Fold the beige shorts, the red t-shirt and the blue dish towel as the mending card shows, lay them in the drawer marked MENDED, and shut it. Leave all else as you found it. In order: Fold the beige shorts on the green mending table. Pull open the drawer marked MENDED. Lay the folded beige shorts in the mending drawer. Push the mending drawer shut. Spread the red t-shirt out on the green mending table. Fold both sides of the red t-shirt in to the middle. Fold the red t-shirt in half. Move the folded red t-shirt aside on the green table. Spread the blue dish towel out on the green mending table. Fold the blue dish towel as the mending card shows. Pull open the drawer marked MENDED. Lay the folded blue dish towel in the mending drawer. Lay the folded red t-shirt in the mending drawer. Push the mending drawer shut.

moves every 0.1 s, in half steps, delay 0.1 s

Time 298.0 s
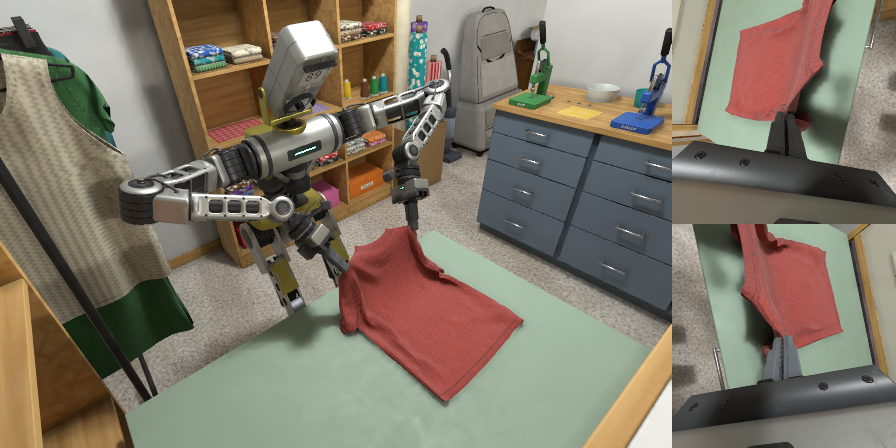C535 R496660426566573481548439436002e393601420 L544660462501573431452560563002e578599559

hold
hold
hold
hold
R491518511498504503500 L491518511502496497500
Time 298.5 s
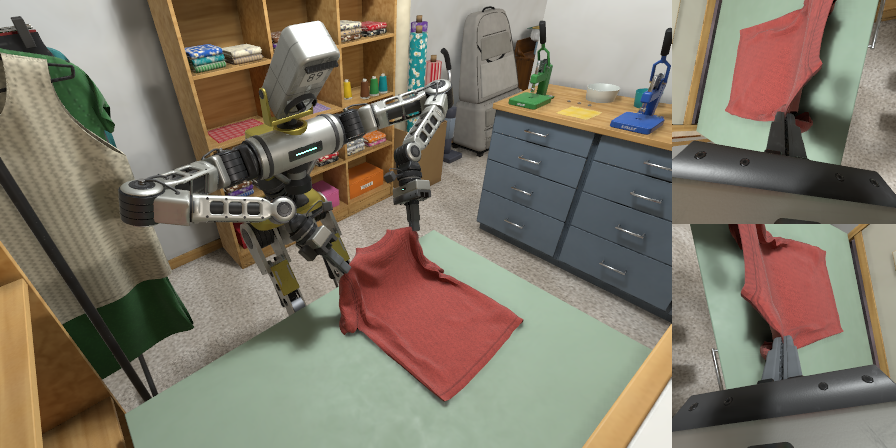C535 R497660425566573481548440436002e393601420 L544660461501573432452560563002e578599559

R484538521492508507500 L484536521504492491500
R482546524491508508500 L482542524506492489500
R483542522491508508500 L485540523506492489500
R484540521491508508500 L486540522504492491500
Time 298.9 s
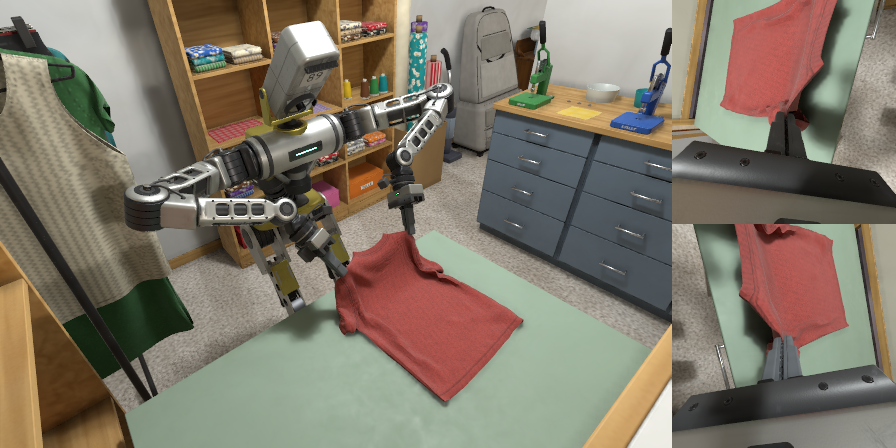C535 R494667428562574475548439437002e396603418 L542666465507574434452561563002e579601555

R485540519491510508500 L485538519504492491500
R487538517492510507500e541514489 L488536516506492489500e498514456
R489536517492508507500 L489536514506490489500e500512454
R489534514495504506500 L490534513e495516464
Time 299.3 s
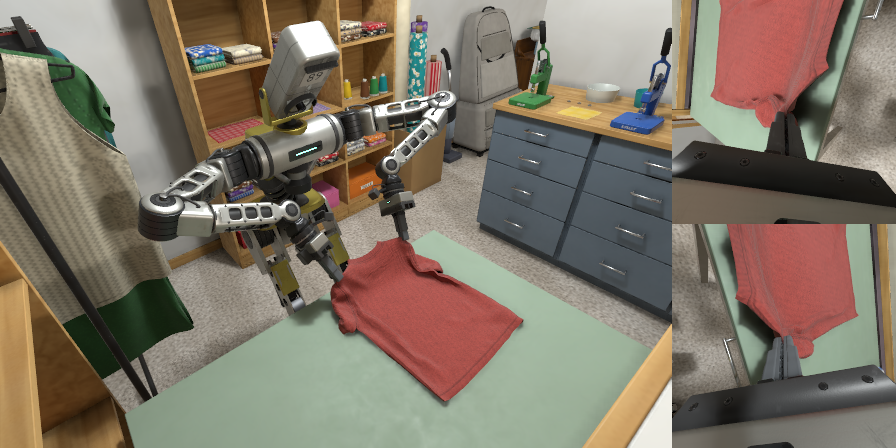C535 R491675433556575466547437438002e403607416 L539674469517576437453562562002e579606548

R491534511499504504500 L490534513504496498500e498520476
R493532510500502503500 L491532511
R493532510500502503500 L493530510503498500500
R494530508500502503500 L494530508503498500500
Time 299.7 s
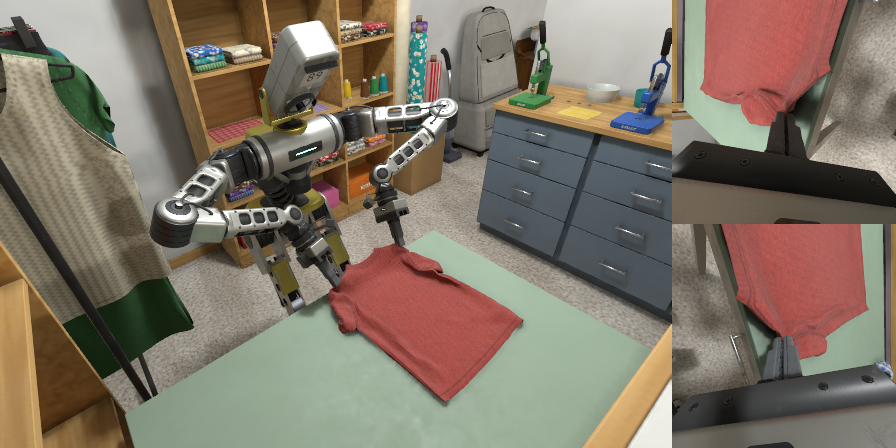C535 R489682435553577463547437438002e408611414 L537682471522577439453562562002e579610542

R495526506500502503500 L495526506504498498500
R498516503 L498516503
L499506502
hold
